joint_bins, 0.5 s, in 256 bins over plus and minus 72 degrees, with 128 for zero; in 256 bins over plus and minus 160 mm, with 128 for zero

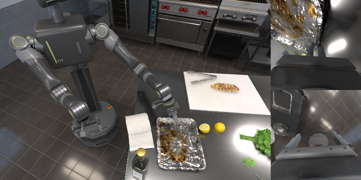R joints 54 -17 65 -5 -116 22, 600 9 71, 0 0 -100, 0 -100 0, 110. L joints 33 36 69 18 -72 -112, 674 516 25, 50 28 -82, -84 37 -39, 13. Torso joints 766. Camera 1060 115 834, -64 23 -73, 35 94 -1

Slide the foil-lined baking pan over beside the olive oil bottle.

128 128 129 128 128 128 255 146 118 101 118 139 124 25 128
